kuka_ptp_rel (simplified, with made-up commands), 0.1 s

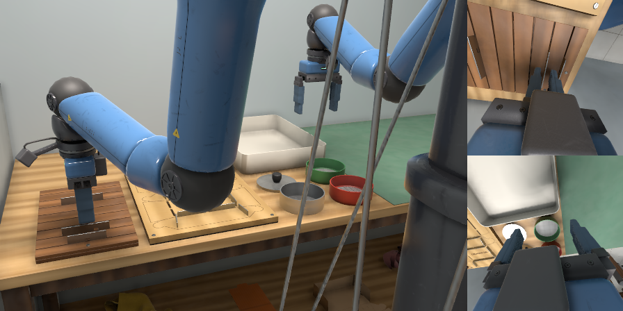R joints 0 32 81 0 -113 1, 613 -211 152, 0 0 -100, 0 -100 0, 94. L joints 29 2 104 0 -106 -117, 401 391 41, 0 -1 -100, -100 -3 0, 18. Torso joints 704. Base. Camera -406 377 446, 88 -31 -35, -33 -94 1

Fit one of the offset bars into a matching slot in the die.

L: PTP_REL {A1 0.08, A2 0.06, A3 -0.39, A4 0.01, A5 0.31, A6 -0.07}
